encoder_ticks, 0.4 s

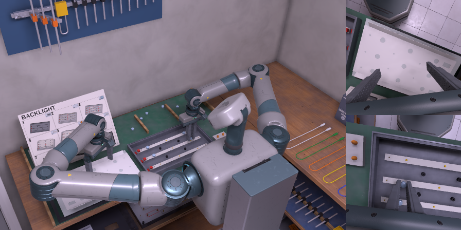R joints 96 36 -104 118 -90 79 -99, 519 -144 46, 0 0 -100, -1 100 0, 15. L joints 111 66 -107 123 -83 87 -94, 483 362 128, 0 0 -100, -50 87 0, 128. Torso joints 646. Base. Camera -651 701 1393, 65 -41 -64, -51 -86 2
3143,2460,866,3393,1019,2942,919,15,3306,2804,827,3451,1108,3036,974,128,646,0,0,2048

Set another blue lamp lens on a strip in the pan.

3138,2461,864,3394,1012,2939,920,0,3306,2804,827,3452,1108,3036,974,128,646,0,0,2048
